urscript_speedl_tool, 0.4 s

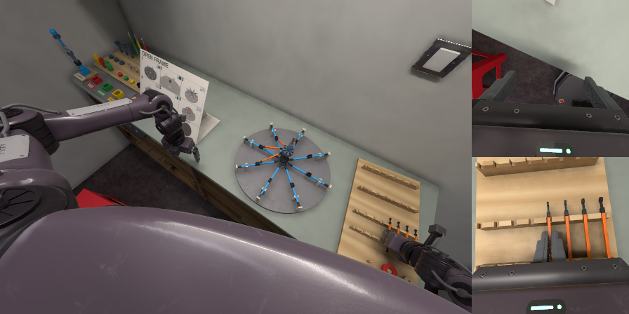R 547 685 85, 27 82 50, 88 0 -48, 4. L -220 654 389, 0 100 0, 96 0 -26, 110. Base. Camera 1482, 0 86 51, 100 0 0

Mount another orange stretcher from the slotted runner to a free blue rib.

speedl(in_tool([0.033, -0.015, -0.048, -0.08, -0.03, 0.13]), a=5) # right
rq_move(255) # right
speedl(in_tool([0.000, 0.000, 0.000, 0.00, 0.00, 0.00]), a=5) # left
rq_move(0) # left
set_base([0.000, 0.000, 0.000])
